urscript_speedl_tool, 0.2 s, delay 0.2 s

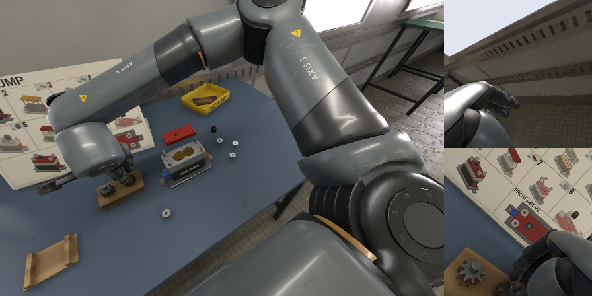R -277 401 257, 0 100 0, -52 1 86, 17, tips 17 30 124, 25 63 125, 6 63 125, -13 40 67. L -620 274 -150, -1 100 0, 97 1 -23, 96, tips 17 13 122, 29 -106 123, 6 -107 125, -18 -107 121. Base. Camera 1285, 0 74 67, 100 0 0

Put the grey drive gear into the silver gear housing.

speedl(in_tool([0.001, 0.000, 0.006, -0.02, 0.03, 0.04]), a=5) # right
rq_move(255) # right
set_thumb([0.000, 0.001, 0.001]) # right
set_index([-0.002, -0.020, 0.000]) # right
set_middle([0.000, -0.025, 0.001]) # right
set_ring([0.000, 0.000, 0.000]) # right
speedl(in_tool([0.000, 0.000, 0.000, 0.00, 0.00, 0.00]), a=5) # left
rq_move(0) # left
set_thumb([0.000, 0.000, 0.000]) # left
set_index([0.000, 0.000, 0.000]) # left
set_middle([0.000, 0.000, 0.000]) # left
set_ring([0.000, 0.000, 0.000]) # left
set_base([0.000, 0.000, 0.00])
